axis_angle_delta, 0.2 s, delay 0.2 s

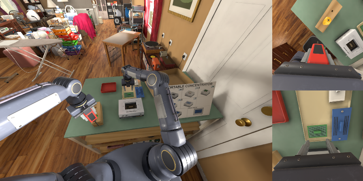R 634 -84 104, 1 0 -100, -11 -99 0, 57. L 331 176 275, 0 0 -100, 57 -82 0, 42. Base. Camera 42 -10 737, 65 -17 -74, -24 -97 0

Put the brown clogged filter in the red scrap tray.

right position: -9.8 0.8 1.9; rotation: -0.24 0.93 -0.27 0.2
left position: 0.0 0.0 0.1; rotation: 0.08 -0.99 0.08 0.1; gripper: 2.8
base: 0.0 0.0 0.0
